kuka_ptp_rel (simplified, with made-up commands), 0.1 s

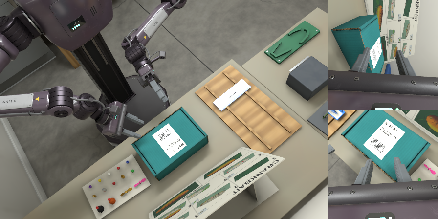R joints 101 61 -110 119 -40 -13 -75, 530 -128 159, 50 40 -76, 62 -78 0, 42. L joints 25 34 -83 120 64 -39 -87, 493 22 141, 95 -22 -22, 17 -23 96, 52. Torso joints 760. Base. Camera 985 -203 1067, -43 18 -88, 67 72 -17

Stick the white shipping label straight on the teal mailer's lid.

R: PTP_REL {A1 1.59, A2 4.40, A3 0.21, A4 2.16, A5 -1.69, A6 1.71, A7 -1.38}
R: GRIP(59.8)
L: PTP_REL {A1 1.66, A2 5.39, A3 0.54, A4 3.00, A5 -4.54, A6 -0.89, A7 2.20}
L: GRIP(60.1)
